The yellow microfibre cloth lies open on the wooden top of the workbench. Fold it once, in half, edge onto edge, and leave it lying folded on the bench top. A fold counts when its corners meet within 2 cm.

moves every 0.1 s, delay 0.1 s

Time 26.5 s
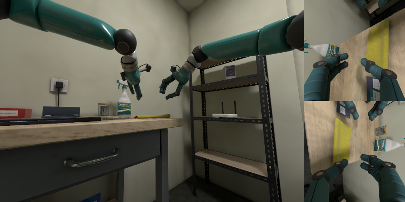C494 R515477392439568541456428554029t500476645i512523646m488522646e584456303 L482478380506555584542574448029t500524645i512477647m488478647e409436305

hold
hold
hold
hold
L507500491
L515500483e508499503
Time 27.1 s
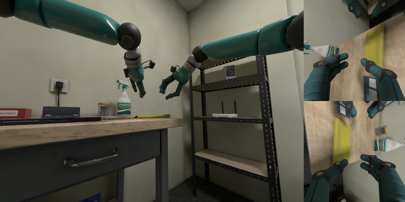C494 R515477392439568541456428554029t500476645i512523646m488522646e584456303 L486477376506555583542574448029t500524645i512477647m488478647e412435305

L517499481e509503506
L514500484
L508501491
hold
L500500500
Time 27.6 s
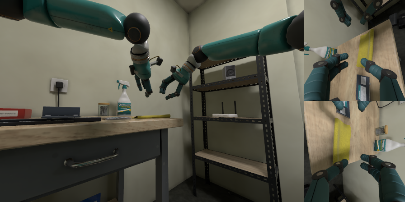C494 R515477392439568541456428554029t500476645i512523646m488522646e584456303 L491477369506555584542575448029t500524645i512477647m488478647e415435307

hold
hold
hold
hold
hold
